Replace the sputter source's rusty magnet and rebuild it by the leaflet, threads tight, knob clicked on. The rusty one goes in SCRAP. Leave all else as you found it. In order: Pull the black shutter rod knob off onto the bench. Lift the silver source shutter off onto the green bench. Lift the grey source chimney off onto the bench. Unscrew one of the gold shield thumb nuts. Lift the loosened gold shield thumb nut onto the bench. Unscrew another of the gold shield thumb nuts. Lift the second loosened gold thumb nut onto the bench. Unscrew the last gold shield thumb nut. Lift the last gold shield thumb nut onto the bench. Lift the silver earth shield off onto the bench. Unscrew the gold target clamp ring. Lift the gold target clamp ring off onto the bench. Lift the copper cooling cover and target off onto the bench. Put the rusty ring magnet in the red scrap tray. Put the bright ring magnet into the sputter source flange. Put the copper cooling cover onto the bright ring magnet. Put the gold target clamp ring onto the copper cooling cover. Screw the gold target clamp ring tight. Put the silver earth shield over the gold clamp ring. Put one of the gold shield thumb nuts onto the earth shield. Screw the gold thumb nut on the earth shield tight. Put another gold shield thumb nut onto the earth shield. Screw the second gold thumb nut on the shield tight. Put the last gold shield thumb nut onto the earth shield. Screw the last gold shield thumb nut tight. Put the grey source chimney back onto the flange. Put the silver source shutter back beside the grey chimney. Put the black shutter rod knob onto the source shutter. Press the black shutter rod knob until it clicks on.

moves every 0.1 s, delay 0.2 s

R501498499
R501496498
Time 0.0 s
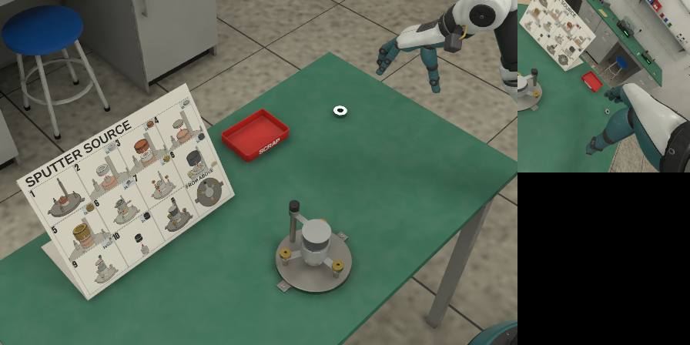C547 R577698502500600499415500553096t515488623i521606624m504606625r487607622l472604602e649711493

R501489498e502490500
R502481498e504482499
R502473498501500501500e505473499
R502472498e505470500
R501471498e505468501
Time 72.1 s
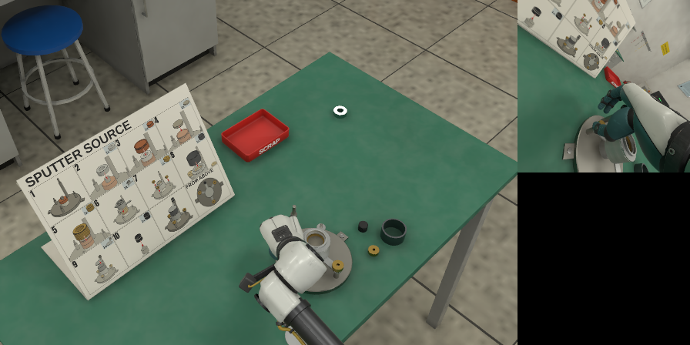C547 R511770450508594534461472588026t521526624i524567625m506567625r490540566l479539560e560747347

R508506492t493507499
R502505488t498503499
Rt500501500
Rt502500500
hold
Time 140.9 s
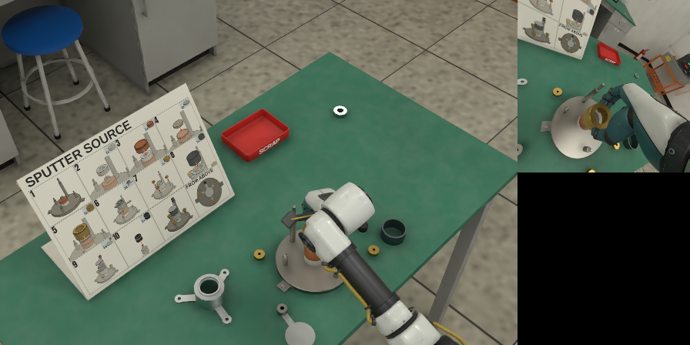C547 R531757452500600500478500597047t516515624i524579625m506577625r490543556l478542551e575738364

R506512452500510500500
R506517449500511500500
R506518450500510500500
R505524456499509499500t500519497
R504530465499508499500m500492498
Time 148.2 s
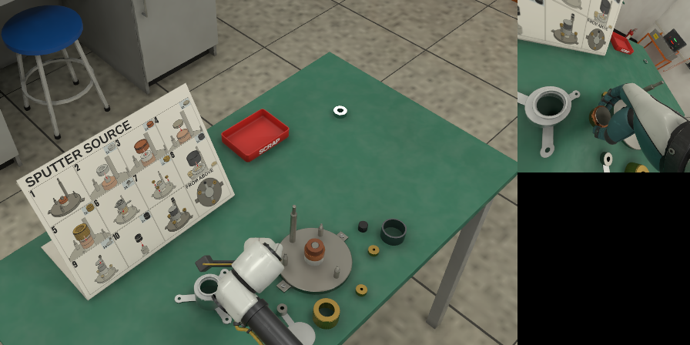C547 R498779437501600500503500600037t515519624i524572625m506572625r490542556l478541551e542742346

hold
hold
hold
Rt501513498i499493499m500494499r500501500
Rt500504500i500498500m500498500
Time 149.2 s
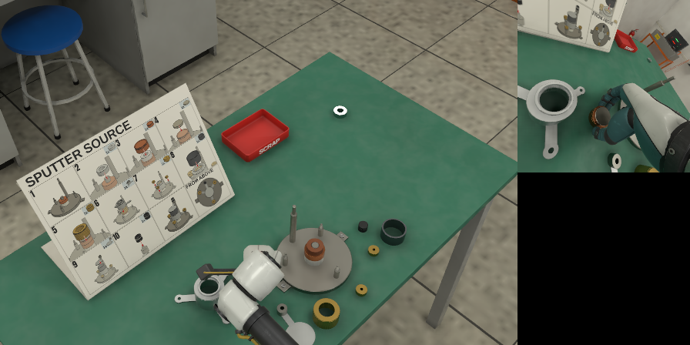C547 R498783437500600500503500600043t514516624i524575626m506575625r490542556l478541551e542742346

R499497498t501502500i499499500m500499500r500499507l501498506
R499489498m500497500l500500503
R500479499r499499504l500500503
R502470500r499500502
R505465501500501500500r500500502l500500502
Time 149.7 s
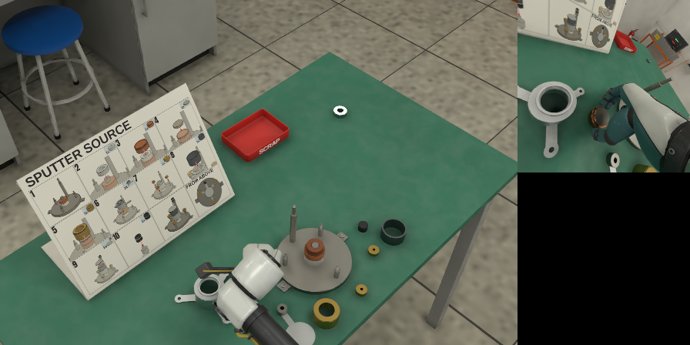C547 R498781437500600500503500600048t515515625i524578626m506578626r491541564l478540556e542742346

R519470508500502500500
R534480515500503499500l501500501
R545487520500503499500
R547489520500503500500l500499501
R547489521500503500500l500499501
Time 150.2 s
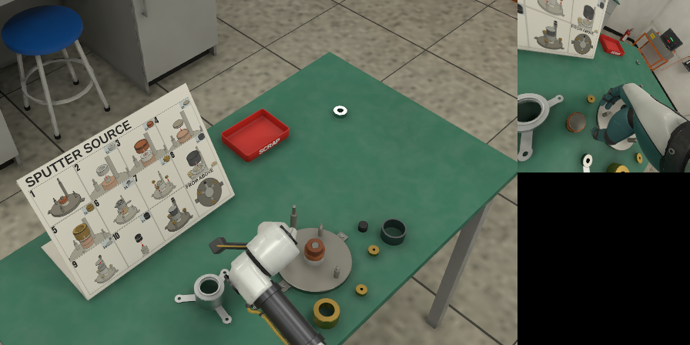C547 R508768442500600500506500600047t515516625i523578626m506578626r490540566l479540559e546742350

R545490520500504500500
R535498515
R522507509500502500500t500505500i500495500m500495500
R510513503i500494500
R503514500t500505500i500494500m500495500
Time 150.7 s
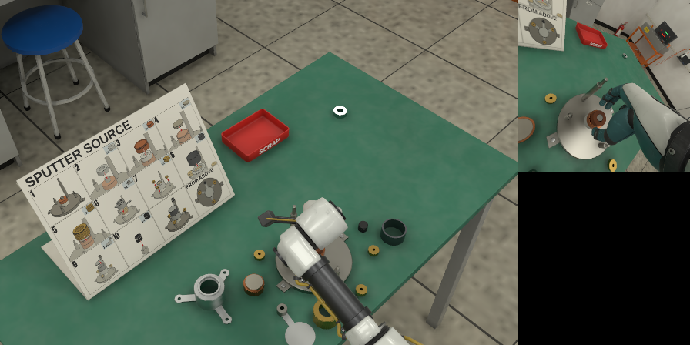C547 R529766452500600500511500599046t515516625i523578626m506578626r490540566l479539560e564741360

R500509499t500504500i500494500m500495500
R500502499t500504500i500494500m500495500
Rt500504500i500494500m500495500
Rt500502500i500499500m500494500
Rt500504499i500496499m500498499
Rt500511498i499493498m500496498r500500498l500500498
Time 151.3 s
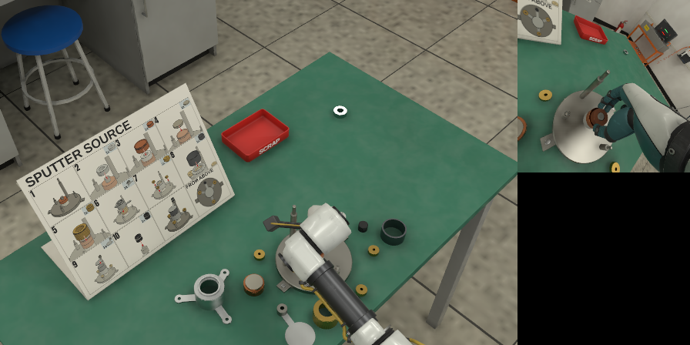C547 R531771453500600500512500599030t516523625i524568626m506568626r490540566l479539560e566741359

Rt501516496i499491497m500494497r500500497l501500497
Rt500512497i499493498r500500497
R500498498i499493498r500500497l501501497
Rr500500497
R500497498t501513497i499492498r500500497l500500498
R500490498r500500497l500500498
R500482498t501514497i498491498m500493498l500500498
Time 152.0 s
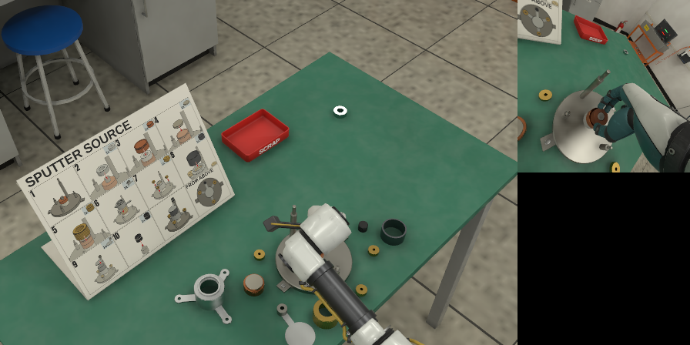C547 R531771453500600500512500599028t516524624i524567625m506568625r490540561l479540555e566741359

R499470499t501516496i498490497m500492497r500501497l500501498
R498464499500499500500l500501498
R490458501500495500500
R480457503500490500500i499491498r499501499l500501499
R470459504500486500500
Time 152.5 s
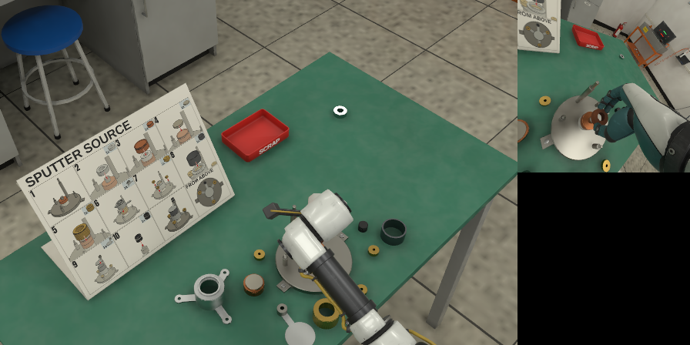C547 R530759453500600500511500599027t516524624i524567625m506568625r491541557l479541552e565739362

R463464505500483500500
R460467506500481500500r500502499
R461468506500481500500
R462468505500482500500
R464470505500483500500
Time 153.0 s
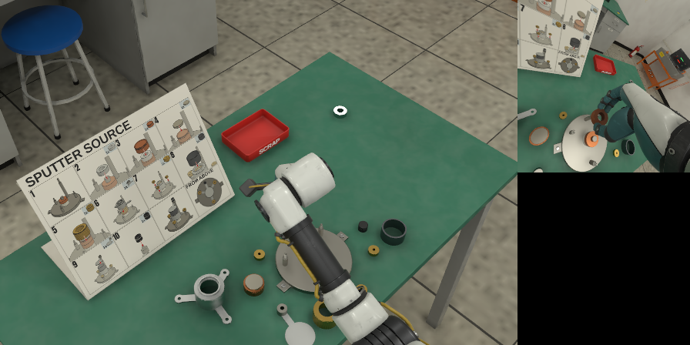C547 R513741456500600500483500598027t516525624i524567626m506568625r490543556l478542551e553731369

R472476503500486500500
R481483502501491501500
R490489500501495501500
hold
hold
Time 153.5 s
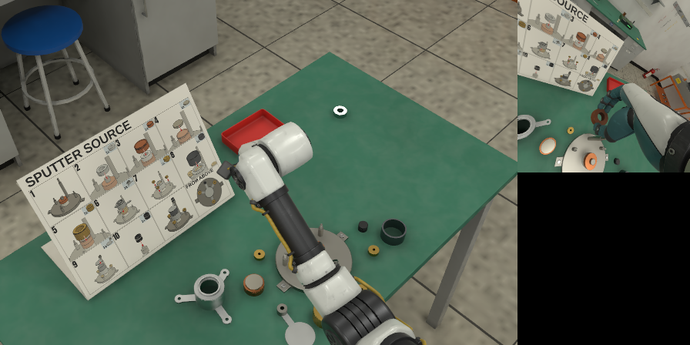C547 R498729459500600500460500591027t516525624i524567626m506568625r490543556l478542551e541719374

hold
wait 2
B500499500
B499497501
R500498499 B498495502
B498493502
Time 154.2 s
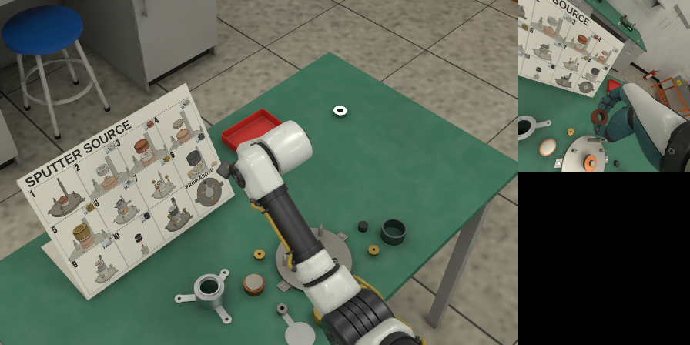C547 R498729459500600500459500591027t516525624i524567626m506568625r490543556l478542551e540719374

B497491503
B496489504
B496488504
B495486505
B494483506
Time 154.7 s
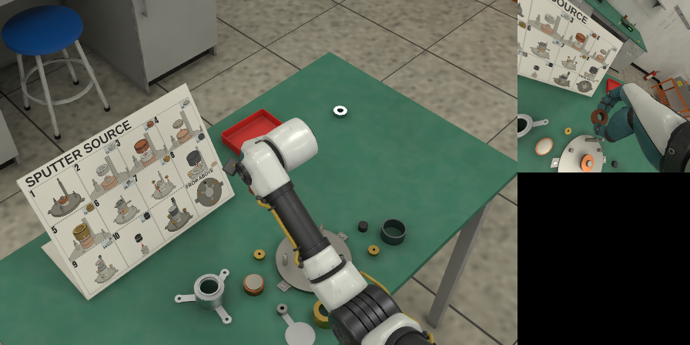C547 R501729460500600500458500591027t516525624i524567626m506568625r490543556l478542551e544719376

B494481507
B493480507
B492478507
B492476508
B492474509
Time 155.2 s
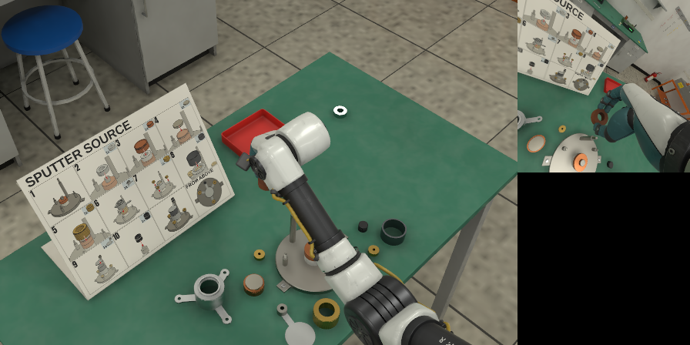C547 R506729464500600500456500590027t516525624i524567626m506568625r490543556l478542551e550719380

B491471509
B490469509
B489467510
B489466511
B489465512
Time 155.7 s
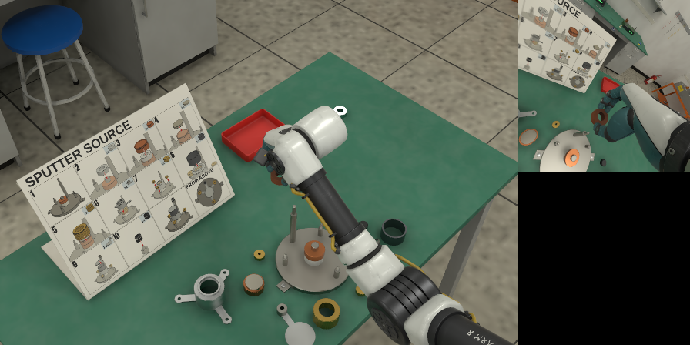C547 R513727466500600501453499588027t516525624i524567626m506568625r490543556l478542551e561718388

Rt502517496 B489465513
B488465514
B487463515
B487461514
B486460514
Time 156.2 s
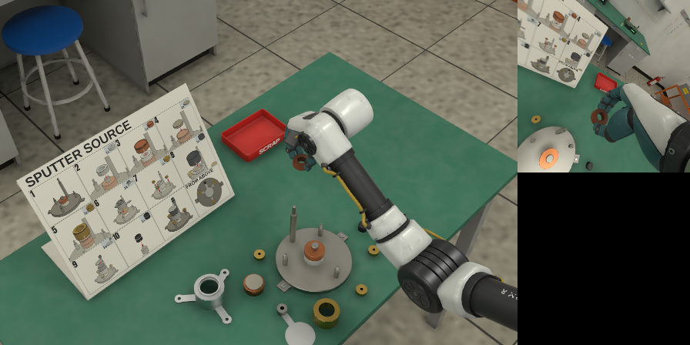C547 R523730478500600500448500586027t516525624i524567626m506568625r490543556l478542551e574718397

B486458514
B486455517
B486452517
B485453515
B483455514
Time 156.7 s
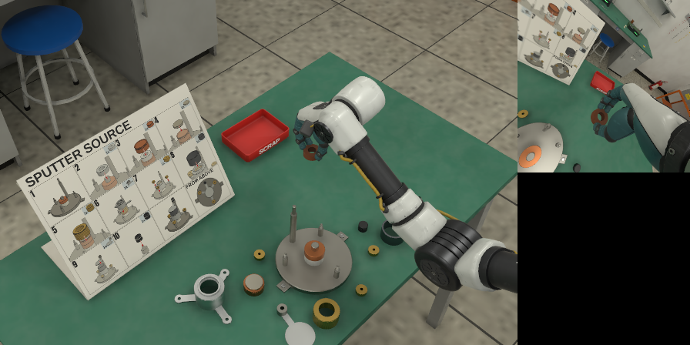C547 R531731486501600499444501583027t516525624i524567626m506568625r490543556l478542551e590720407

B483453516
B485453516
B486452517
B486451517
B484451517
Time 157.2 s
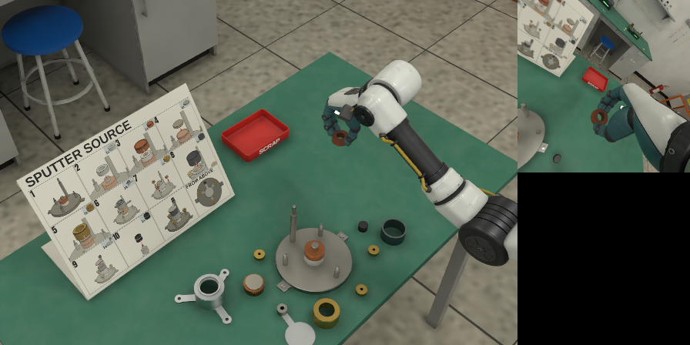C547 R545729495500600500439500579027t516525624i524567626m506568625r490543556l478542551e604718421

B483450517
B483449517
B482447517
B482446517
B483448518
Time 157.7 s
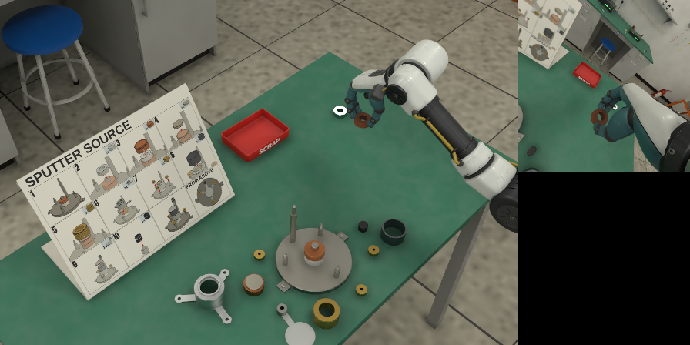C547 R560728508499600500434499575027t516525624i524567626m506568625r490543556l478542551e619718437

B485451518
B484450519
B484449518
B483448517
B483449517
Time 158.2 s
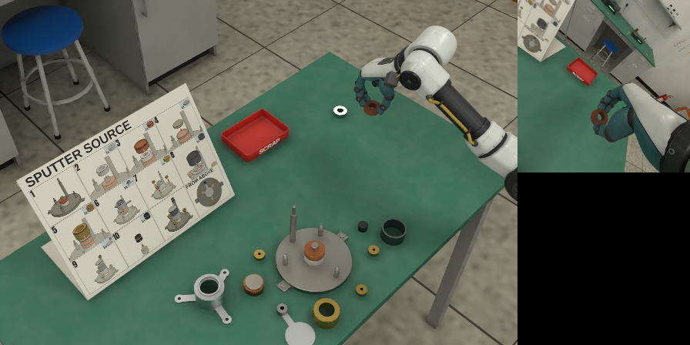C547 R567729519500600500429500570027t516525624i524567626m506568625r490543556l478542551e636718454

B484451517
B484450518
B484451518
B484451517
B484452516
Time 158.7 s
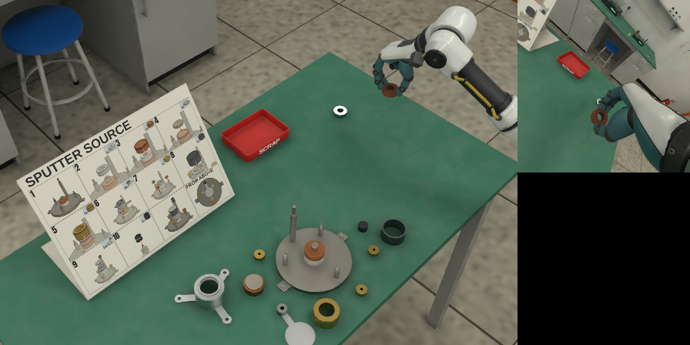C547 R578729533500600500425500566027t516525624i524567626m506568625r490543556l478542551e650718473

B484452516
B485454516
B486455516
B486456515
B486456515
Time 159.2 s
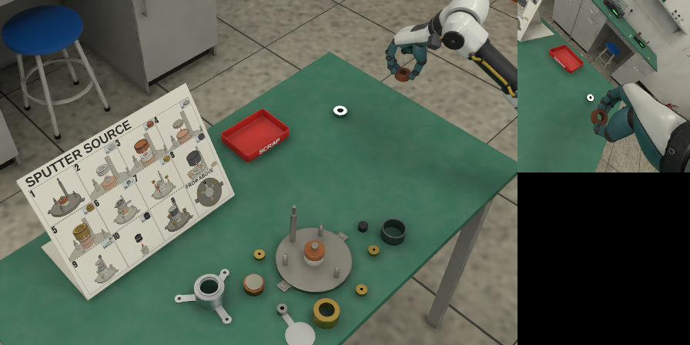C547 R587729548500600500421500561027t516525624i524567626m506568625r490543556l478542551e663719491

B486457515
B486459514
B487460513
B488462513
B488464513
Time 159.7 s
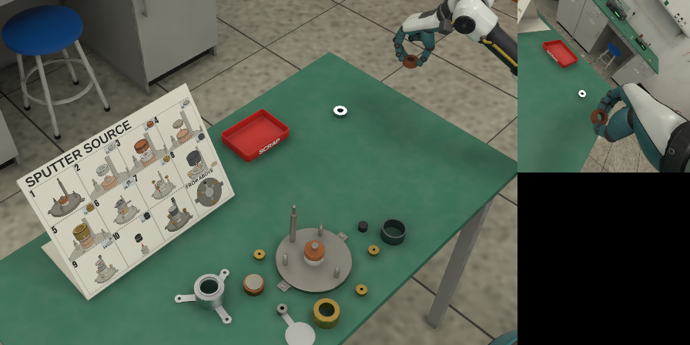C547 R594729560500600500418500557027t516525624i524567626m506568625r490543556l478542551e673719508

B488465513
B489467511
B489467511
B489469511
B490471510
